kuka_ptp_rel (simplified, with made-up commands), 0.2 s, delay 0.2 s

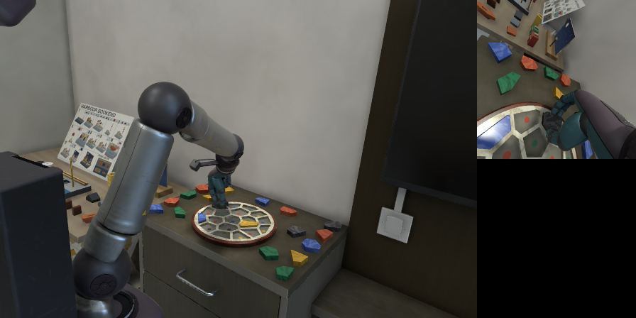R joints 37 22 38 100 17 38 -72, 552 24 45, 10 -14 -99, 60 80 -5, 30, tips 15 24 124, 23 67 125, 7 71 125, -10 43 56, -22 42 51. Torso joints 532. Base. Camera -351 -512 548, 84 44 -32, 48 -87 6

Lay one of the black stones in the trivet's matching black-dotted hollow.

PTP_REL {A1 0.33, A2 0.29, A3 0.32, A4 0.12, A5 0.62, A6 0.05, A7 -0.31}
GRIP(15.1)
